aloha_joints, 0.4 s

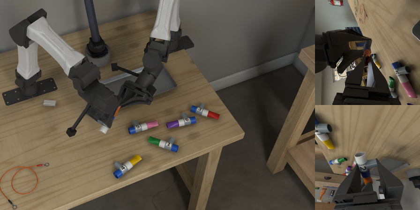R joints 25 14 95 65 66 -95, 378 -121 892, -9 40 -91, -86 -49 -14, 45. L joints 40 5 132 -22 72 70, 347 -58 922, 47 -79 -40, -3 44 -90, 12. Camera 1245 -395 2139, -54 30 -78, 44 90 4
[0.693, 0.087, 2.303, -0.383, 1.257, 1.224, 0.16, 0.436, 0.243, 1.659, 1.138, 1.156, -1.662, 0.61]

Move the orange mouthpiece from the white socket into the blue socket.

[0.690, 0.094, 2.336, -0.427, 1.244, 1.377, 0.10, 0.446, 0.241, 1.661, 1.146, 1.172, -1.646, 0.54]
